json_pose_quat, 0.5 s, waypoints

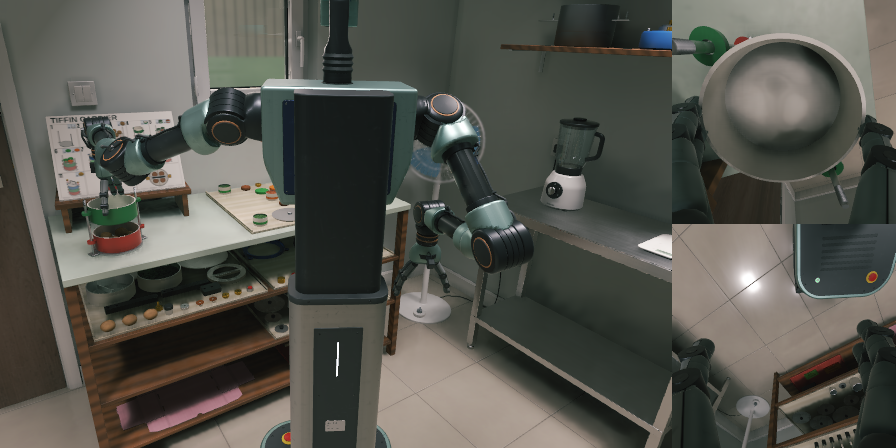R 161 -267 794, 0 0 -100, 0 100 0, 126, tips 0 -75 146, 12 74 147, -12 74 147. L 445 678 953, 0 -2 -100, -100 -10 0, 126, tips 0 76 145, 12 -77 145, -12 -77 145. Base. Camera -978 79 1465, 92 -8 -38, -7 -100 3
{"right": {"position": [0.161, -0.267, 0.794], "rotation": [0.001, 0.000, -1.000, 0.000], "gripper": 0.126, "thumb": [0.000, -0.075, 0.146], "index": [0.012, 0.074, 0.147], "middle": [-0.012, 0.074, 0.147]}, "left": {"position": [0.445, 0.678, 0.953], "rotation": [0.008, 0.741, -0.672, 0.007], "gripper": 0.126, "thumb": [0.000, 0.076, 0.145], "index": [0.012, -0.077, 0.145], "middle": [-0.012, -0.077, 0.145]}, "base": [0.000, 0.000, 0.000]}

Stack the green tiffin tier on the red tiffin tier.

{"right": {"rotation": [0.002, 0.000, -1.000, 0.000]}, "left": {"position": [0.445, 0.678, 0.909], "rotation": [0.007, 0.740, -0.672, 0.006], "gripper": 0.121, "thumb": [0.000, 0.049, 0.151], "index": [0.012, -0.059, 0.151], "middle": [-0.012, -0.058, 0.151]}}
